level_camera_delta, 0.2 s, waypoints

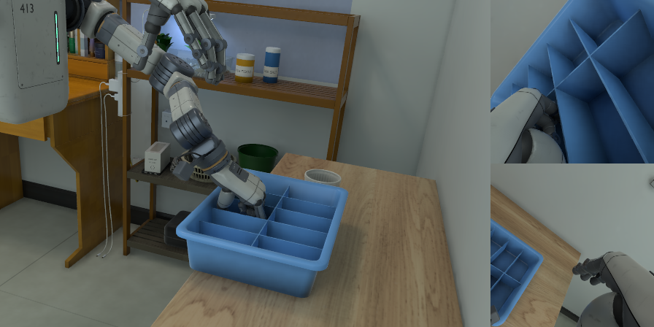R -84 110 654, 0 100 0, 95 0 -30, 96, tips 15 -12 123, 21 106 124, 4 106 125, -13 107 122, -28 104 102. L 33 437 813, 5 98 18, -98 1 21, 22, tips 14 -21 124, 15 -72 125, 6 -43 70, -10 -41 62, -22 -40 56. Camera 460, 3 35 94, 100 -9 0

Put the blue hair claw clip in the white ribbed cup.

R500500500 L500501500500500500485t501497500i500503499m500500500r500500500l500500500
